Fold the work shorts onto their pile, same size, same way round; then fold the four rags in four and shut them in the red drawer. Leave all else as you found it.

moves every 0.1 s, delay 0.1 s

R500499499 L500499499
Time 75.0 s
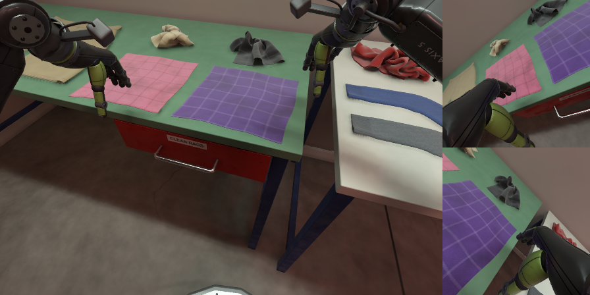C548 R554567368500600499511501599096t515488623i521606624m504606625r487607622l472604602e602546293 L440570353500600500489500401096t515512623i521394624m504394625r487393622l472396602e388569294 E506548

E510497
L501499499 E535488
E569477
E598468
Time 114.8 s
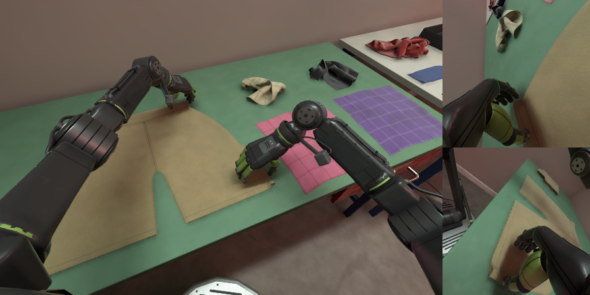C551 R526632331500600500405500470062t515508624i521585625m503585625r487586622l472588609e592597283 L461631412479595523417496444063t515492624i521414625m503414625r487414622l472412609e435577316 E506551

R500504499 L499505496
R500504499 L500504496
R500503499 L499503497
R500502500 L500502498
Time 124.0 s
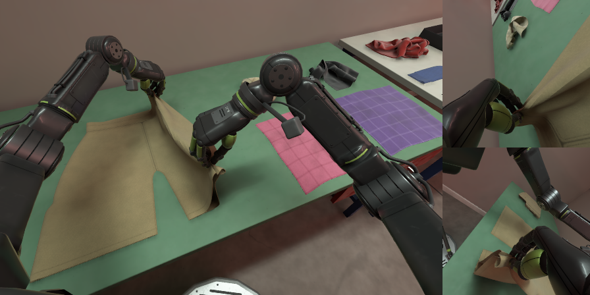C551 R492593317488599496405487471000t516541623i521556626m504555625r487550622l472552609e575588298 L441612402479595523417496444003t515461623i522443626m503444625r487449621l473448609e410576308 E506551

R480478490499500504500 L491490495
R480476490499500504500 L490489495
R481476490499500504500 L490489494
R480476490499500504500 L490489494
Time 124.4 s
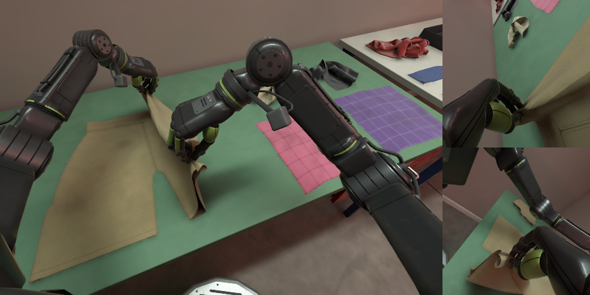C551 R484585314483598495406482471000t516541623i521556626m504555625r487550622l472552609e570585300 L437608400479595523417496444003t515461623i522443626m503444625r487449621l473448609e408575307 E506551

R480478490499500503500 L490490494
R480481490499500503500 L490491494
R479484490499500504500 L490493494
R479489490499500504500 L490495494
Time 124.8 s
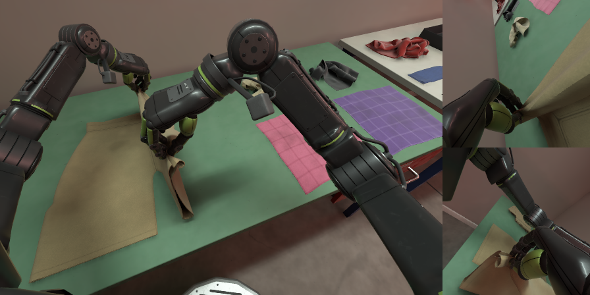C551 R474576310478597493407477471000t516541623i521556626m504554625r487550622l472552609e562581303 L432605398479595523417496444003t515461623i522443626m503444625r487449621l473448609e405574305 E506551

R478494489e486494503 L490497494
R477500488500500500500e489489505 L489500494
R477505488501500498500e492485506 L489502494
R476511488501500498500e493483506 L489505494
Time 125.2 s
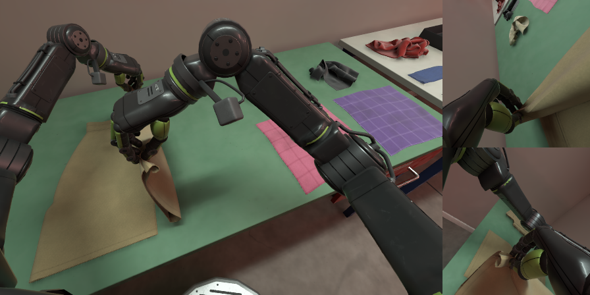C551 R464575306477597493407476471000t516541623i521556626m504554625r487550622l472552609e556578305 L427604396480595523417496444003t515461623i522443626m503444625r487449621l473448609e401574303 E506551

R478512489501500499500e495483505 L489505494501500500500e492500494
R483512491501500499500e496485504 L492505495
R490508494e497489503 L495503497
R497503497500500500500
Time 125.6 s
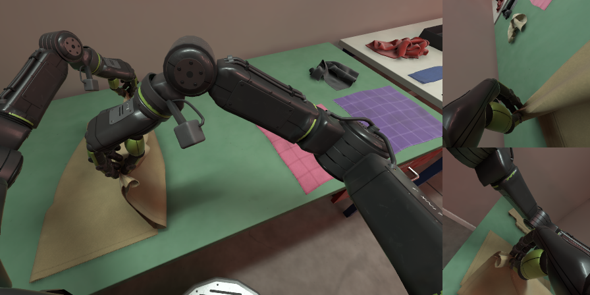C551 R456581302480598494407479471000t516541623i521556626m504554625r487550622l472552609e555571307 L423607394480595524417496444003t515461623i522443626m503444625r487449621l473448609e398575300 E506551

hold
hold
R501499498
hold
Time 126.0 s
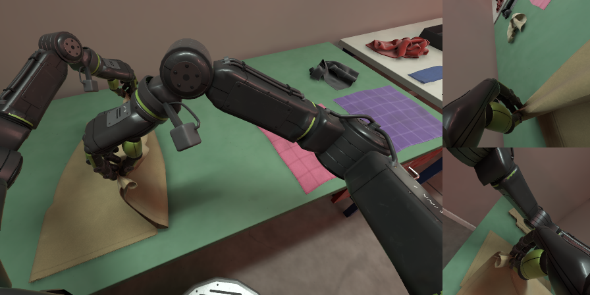C551 R455581302480598494407479471000t516541623i521556626m504554625r487550622l472552609e554570307 L423607394480595524417496444003t515461623i522443626m503444625r487449621l473448609e398575300 E506551

hold
hold
R501499498
hold
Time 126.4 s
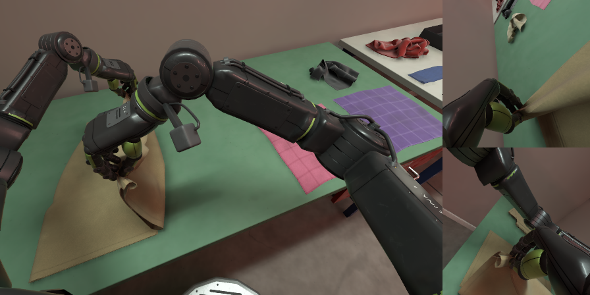C551 R455581302480598494407479471000t516541623i521556626m504554625r487550622l472552609e554570307 L423607394480595524417496444003t515461623i522443626m503444625r487449621l473448609e398575300 E506551

hold
hold
hold
hold
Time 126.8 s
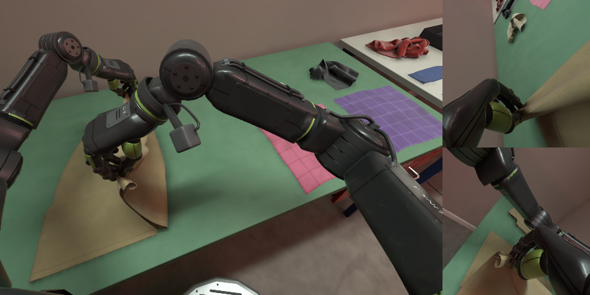C551 R455581302480598494407479471000t516541623i521556626m504554625r487550622l472552609e554570307 L423607394480595524417496444003t515461623i522443626m503444625r487449621l473448609e398575300 E506551

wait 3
R502498499 L502498499
R503499500 L503499499 B499502500
R505499500 L505499500 B499503500
R505499500 L505498500 B498504500
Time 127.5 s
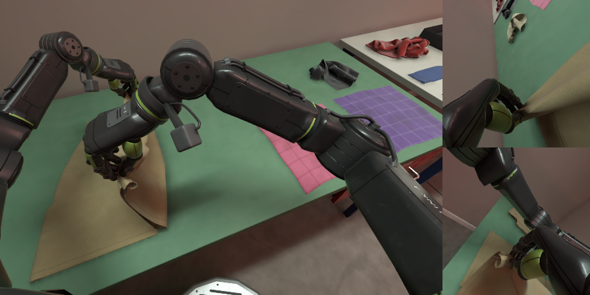C551 R455581302480598494407479471000t516541623i521556626m504554625r487550622l472552609e554570307 L423607394480595524417496444003t515461623i522443626m503444625r487449621l473448609e398575300 E506551

R507498500 L506498501 B498505501
R508499501 L508498501 B497507501
R509499501 L509498502 B497508501
R510499501 L510498502 B496508501
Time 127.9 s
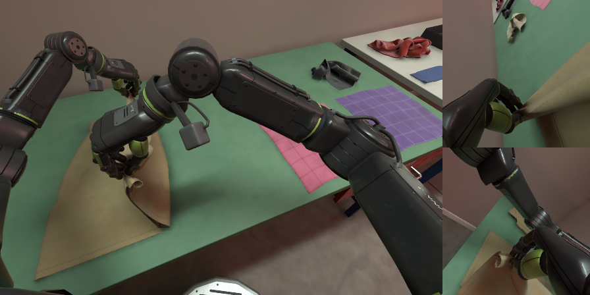C551 R458581303480598494407479471000t516541623i521556626m504554625r487550622l472552609e556570307 L426607395480595524417496444003t515461623i522443626m503444625r487449621l473448609e399575301 E506551

R511499502 L512498502500501500500 B496509501
R512499503 L514498503 B496510501
R513498503 L514498503 B495511501
R514499503 L514499503 B495511502
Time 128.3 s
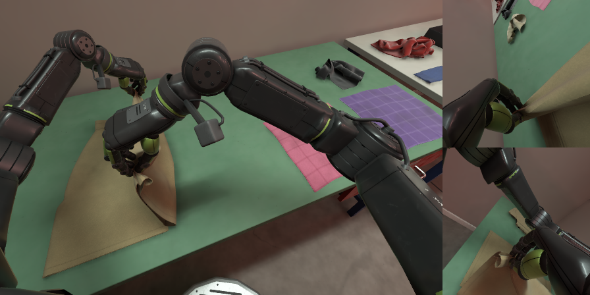C551 R463581305480598494407479471000t516541623i521556626m504554625r487550622l472552609e561571306 L431607397480595524417496444003t515461623i522443626m503444625r487449621l473448609e402575304 E506551

R514499502500501500500 L515499503 B494512502
R515499503 L516498504 B494513501
R516499504 L517498504 B494514501
R517499504 L517498504 B494514502
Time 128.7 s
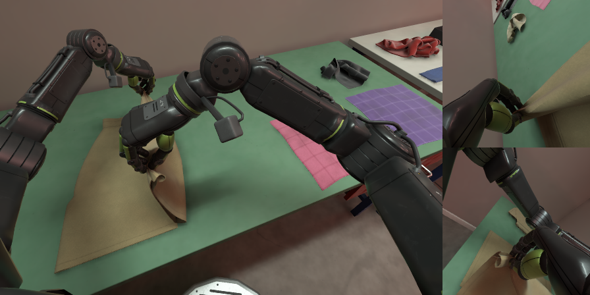C551 R469581307480598494406479472000t516541623i521556626m504554625r487550622l472552609e566572306 L438607399480595524417496444003t515461623i522443626m503444625r487449621l473448609e406575306 E506551

R517499504500500499500 L518499504500501500500 B494514502
R517499504 L518498504 B494515502
R518498504 L519498504 B493515502
R518499504 L519498505 B493515502
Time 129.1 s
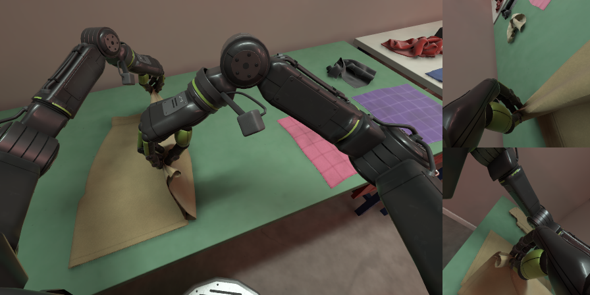C551 R476581309480598494406479472000t516541623i521556626m504554625r487550622l472552609e571573304 L445607402480595524416496445003t515461623i522443626m503444625r487449621l473448609e411575309 E506551

R518499503501501500500 L519498504 B493515501
R518499504 L520498504 B493516501
R518499505 L519499504 B493516502
R517499504 L518499504501501500500 B493515502
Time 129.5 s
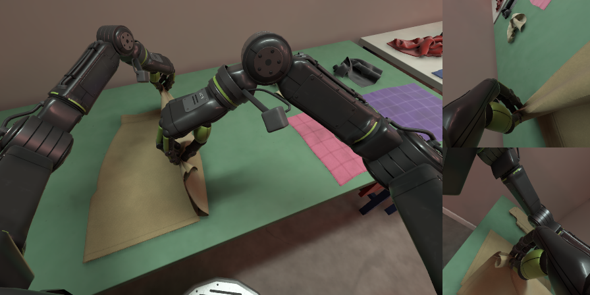C551 R483581311480598494406479473000t516541623i521556626m504554625r487550622l472552609e577574302 L453607404480595524416496445003t515461623i522443626m503444625r487449621l473448609e417574312 E506551

R517499504e515499495 L518499504 B493515502
R518499503 L519498504 B494515502
R517499503500501500500 L518498504 B494514502
R516499504 L517499504 B494514501
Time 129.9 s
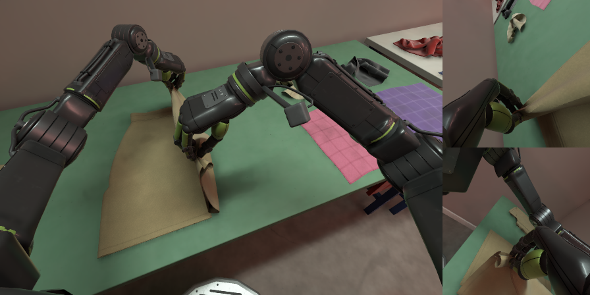C551 R490582313480598494406479473000t516541623i521556626m504554625r487550622l472552609e583574301 L460608406480595525416497446003t515461623i522443626m503444625r487449621l473448609e423573315 E506551

R516499503 L517498503500501500500 B494514501
R515499503 L516498502 B494513502
R514499503 L514498503 B494512502
R514499502 L514498503 B495511501
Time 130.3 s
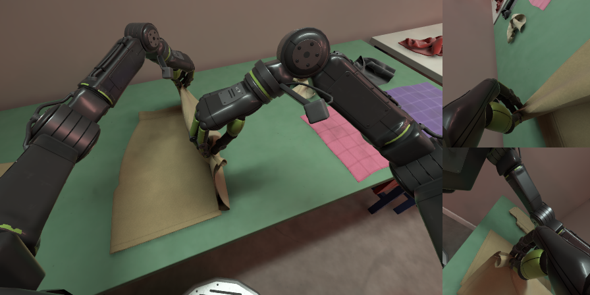C551 R496582315480598494406479474000t516541623i521556626m504554625r487550622l472552609e587574299 L467608408481595524415497447003t515461623i522443626m503444625r487449621l473448609e429571316 E506551

R513499502 L514498502 B495511501
R512499502 L512499502 B496510501
R510499502 L511498501 B496509501
R509499502500501500500 L510499501 B496508501
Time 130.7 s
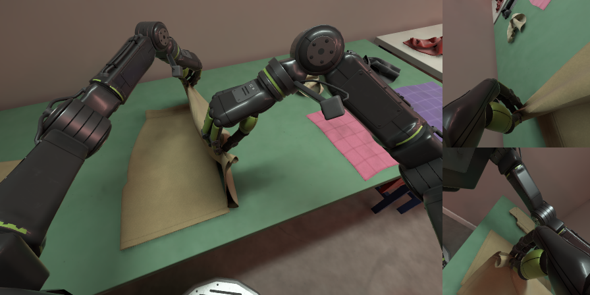C551 R502582317480598494406479474000t516541623i521556626m504554625r487550622l472552609e590574297 L473607411481595525416497447003t515461623i522443626m503444625r487449621l473448609e435569318 E506551

R509499501 L509499500 B497507501
R507498500 L507498500 B498506501
R506499500 L506498500 B498505501
R505499500 L505499500 B498504500
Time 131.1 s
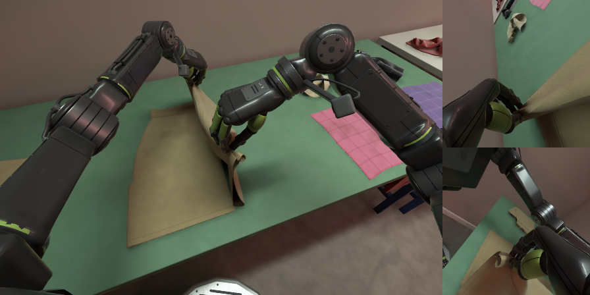C551 R505581318480598494406479475000t516541623i521556626m504554625r487550622l472552609e592575296 L477608411481595525416497447003t515461623i522443626m503444625r487449621l473448609e438568319 E506551

R503499499 L503498499
R502499499 L502498499500501500500 B499501500
hold
hold
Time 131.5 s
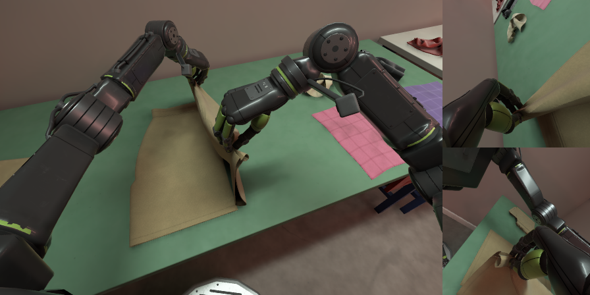C551 R506582318480598494406479475000t516541623i521556626m504554625r487550622l472552609e593575295 L478608412481595525415497447003t515461623i522443626m503444625r487449621l473448609e440567319 E506551

hold
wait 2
E501500
E513503
E534508
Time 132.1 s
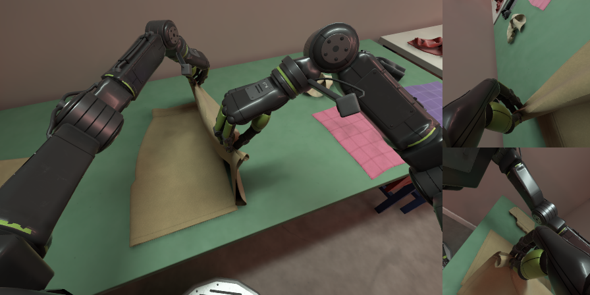C551 R506582318480598494405479475000t516541623i521556626m504554625r487550622l472552609e593575295 L478608412481595525415497448003t515461623i522443626m503444625r487449621l473448609e440567319 E506551

E549511
E545510
L500498498
hold
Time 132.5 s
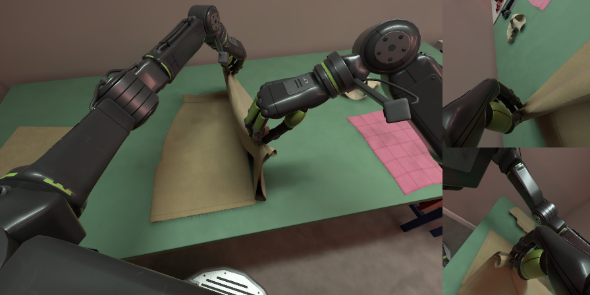C554 R523581316479598498402479493000t516541623i521556626m504554625r487550622l472552609e604574277 L513607413486595528407497465003t515461623i522443626m503444625r487449621l473448609e458566330 E517553

hold
hold
hold
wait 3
R495502498500500499500 L497500498500500499500
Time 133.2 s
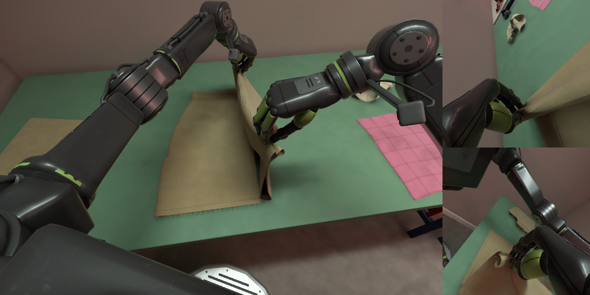C554 R524581315479598499402479495000t516541623i521556626m504554625r487550622l472552609e604574275 L515607413487595528406497466003t515461623i522443626m503444625r487449621l473448609e459566330 E518553

R490506497500500497500 L494502497501500497500
R483511497501500495500 L490505497501501496500
R478514496501500495500 L488506497501501495500
R477515496500500494500 L488506498501501494500
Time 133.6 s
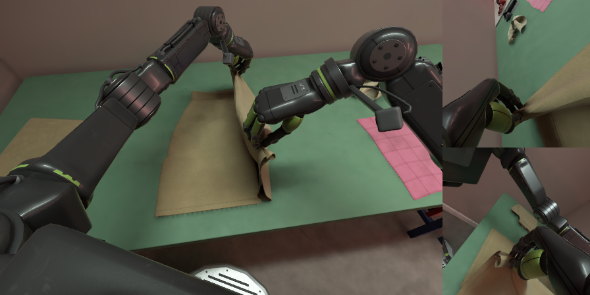C554 R518586315485599499401485494000t516541623i521556626m504554624r487550622l472552609e601574278 L512609413492595529406502467003t515461623i522443626m503444625r487449621l473448609e453571330 E518553

R478515496500500494500 L488507497501501494500
R478516496501500494500 L488507497501501494500
R478516495501500495500 L489506497501501494500
R479516495501500495500 L489506497501501494500
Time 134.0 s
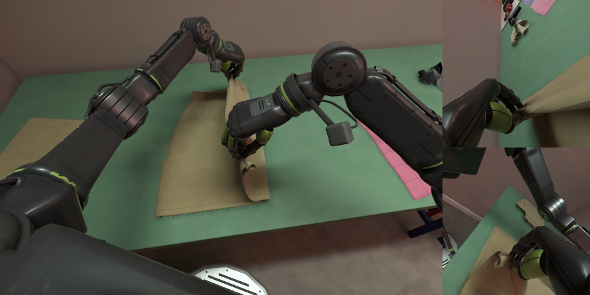C554 R510592313493600499400493494000t516541623i521556626m504554624r487550622l472552609e596575282 L508612412500595530406510468003t514461623i522443626m503444625r487449621l473448609e448576328 E518553

R479516495501500494500 L489507497501501494500
R479516496500500494500 L490507497501501494500
R480517496500500494500 L489507497501501494500
R480518496501500494500 L490506497501501494500
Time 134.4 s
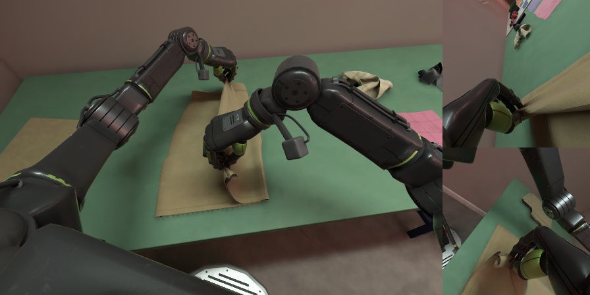C554 R500601312504600500400504494000t516541623i521556625m504554624r487550622l472552609e586575287 L503616411510594532407520470003t514461623i522443626m503443625r487449621l473448609e440582325 E518553

R480517495501500494500 L490506497501501495500
R480517495501500494500 L491507497501501495500
R480518495500500494500 L491507497501502494500
R481518496500500494500 L490507497500502494500
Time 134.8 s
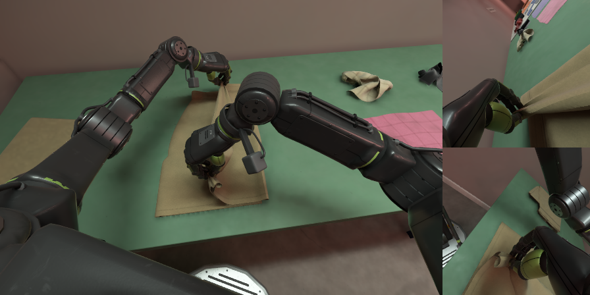C554 R492609311512599501401513494000t516541623i521556625m504554624r487550622l472552609e579576290 L500619411518593533408527472003t514461623i522443626m503443625r487449621l473448609e438586323 E518553

R481518496501500493500 L490507497500501494500
R481519495501500493500e478493508 L490508497501502494500
R480519495501500493500e477487509 L490508497501502493500
R481519496501500493500e474491507 L490508497501502492500
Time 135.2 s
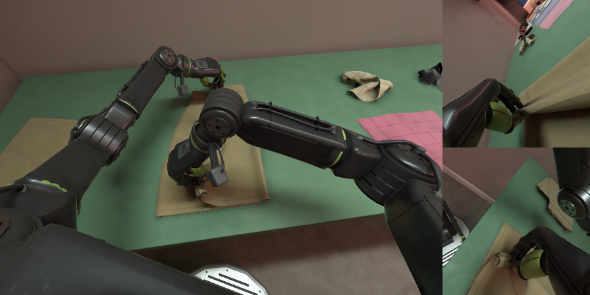C554 R483619310525597501403525494000t516541623i521556625m504554624r487550622l472552609e566573294 L495623410529590533411538475003t514461623i522443626m503443625r487449621l473448609e435590320 E518553

R482518495500500493500 L490509497500503492500
R486515496500500494500 L492507497500503493500
R490511497501500496500 L495504497501502495500
R495505497501500498500 L498502498
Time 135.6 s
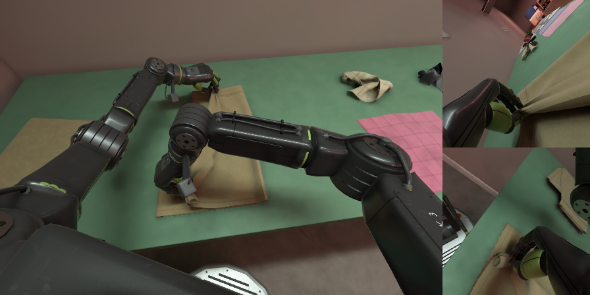C554 R478626309534594502406534495000t516541623i521556625m504554624r487550622l472552609e557573295 L491627409539586532414547478003t514461623i522443626m503443625r487449622l473448609e435592319 E518553

hold
hold
hold
hold
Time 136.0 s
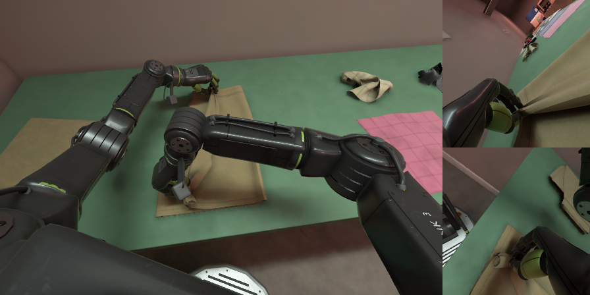C554 R477626309534594502406534495000t516541623i521556625m504554624r487550622l472552609e556573295 L491627410539586532414547478003t514461623i522443626m503443625r487449622l473448609e435592319 E518553

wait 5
R499500498 L499499498
R497502498 L498500498
R494503497 L496502498
R492504497 L494503498
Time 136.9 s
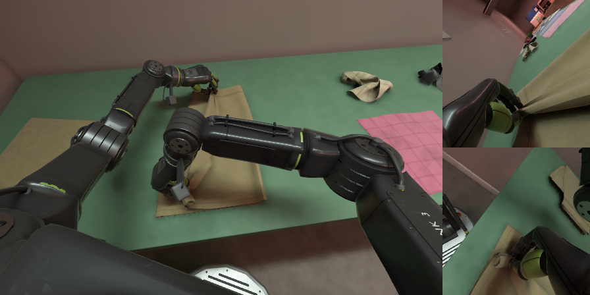C554 R476627309534594502406534495000t516541623i521556625m504554624r487550622l472552609e555574295 L491628409539586532414547478003t514461623i522443626m503443625r487449622l473448609e435592319 E518553

R491505496 L494503497
R492505496 L495502497500500500500
R494503497 L496501498
R496502497 L497501498
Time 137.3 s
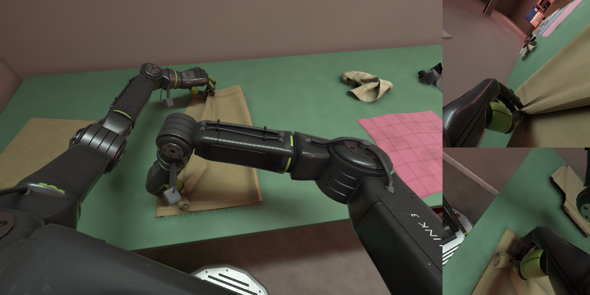C554 R473629308534594502406534495000t516541623i521556625m504554624r487550622l472552609e552575295 L488630409539586532414547478003t514461623i522443626m503443625r487449622l473448609e434593318 E518553

hold
hold
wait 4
Rt501510496i499494497m500500499r500503500l500502500 Lt502490496i498507497m501502498r500498500l499497501
Rt500498499i500502499m500507500r500508500l500508500 Lt501501499i499499499m501496500r500492500l500492501
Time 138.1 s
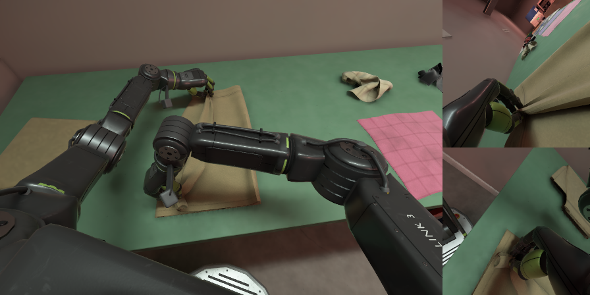C554 R472630307534594503406534495000t516541623i521556625m504554624r487550622l472552609e551575295 L487630409539586532414547478003t514461623i522443626m503443625r487449622l473448609e434593318 E518553

Rt499487501i500510500m500512501r500512500l500515500 Lt501511501i499491500m500490500r500487500l500487500
Rt500484501i500511500m500513501r500515500 Lt501514502i500489500m500489501r500484500l500489500
Rt500486502i500510501m500510501 Lt501514501i500489500l501493499
Rt500493501m500504501r500507500l501506500 Lt500507500i500495500l500493500
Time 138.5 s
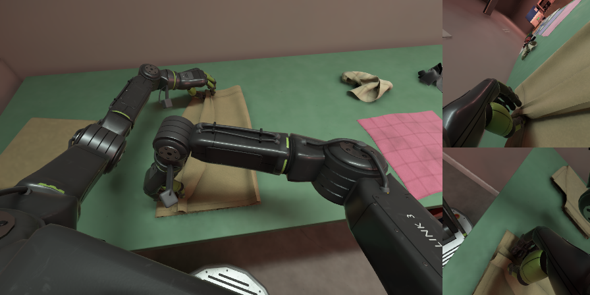C554 R472630307534594502406534495025t515527624i521567625m504567625r487566621l472567609e551575295 L487630409539586532414547478026t515473624i521432625m504432626r487433621l472434609e434593318 E518553

Rt500498500i500501500 Lt500502500i500499500m500499500
Lt500499500
Li500501500
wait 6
R498499499500500502500 L498498498500500501500
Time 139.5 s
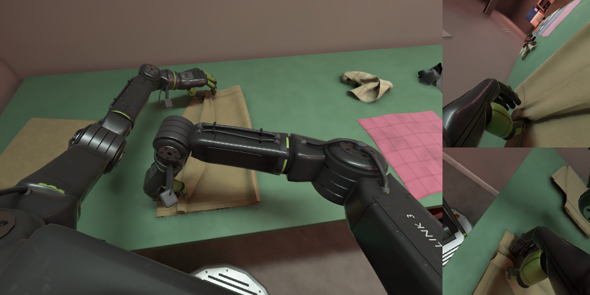C554 R472630307534594502406534495028t515525624i521568625m504568626r487569622l473571609e551575295 L487630409539586532414547478029t515475624i521431625m504431626r487431622l472429610e434593318 E518553

R496499498499500503500 L495498498499500502500
R494499498499500505500 L492499498499500503500
R492499498500500507500 L490498497499500504500
R492499498500500508500 L489498497499500505500
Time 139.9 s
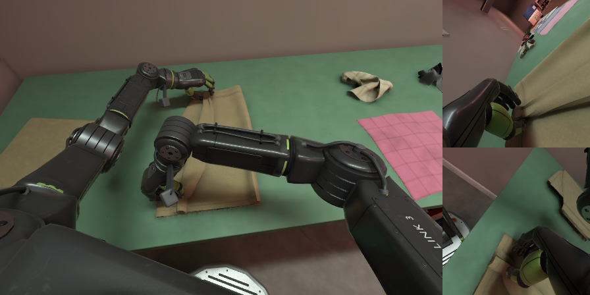C554 R469630307527596501404527494028t515525624i521568625m504568626r487569622l473571609e551578294 L484630408536588531412543478029t515475624i521432625m504431626r487431622l472429610e432592318 E518553

R492499497500500508500 L489499496499500505500
R492499497500500508500 L489498497499500504500
R492499498500500508500 L489498497499500504500
R491499498500500508500 L489498497499500505500
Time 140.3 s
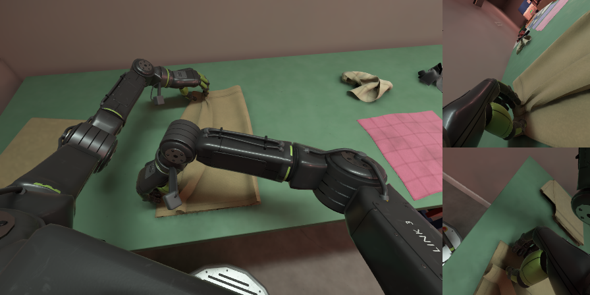C554 R465631306517599501402517494028t515525624i521568625m504568626r487569622l473571609e553580293 L479631408530591529410537477029t515475624i521431625m504431626r487431622l472429610e429591318 E518553

R492499498500500508500 L489499497499500505500
R494500498500500506500 L492498497499500503500
R496500498500500504500 L495498497499500502500
R497499498500500503500
